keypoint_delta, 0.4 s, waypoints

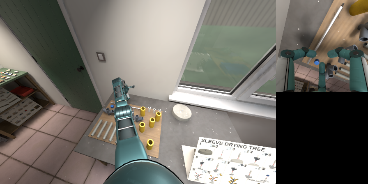R -125 630 589, 0 100 0, -26 0 -97, 34, tips 0 -26 137, 22 13 136, -22 13 136. Base. Head 8 43. Camera 769, 0 68 73, 100 0 0

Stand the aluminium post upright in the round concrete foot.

R501601500500501504498501495t500500500i500500500m500500500 B500500500 E500500
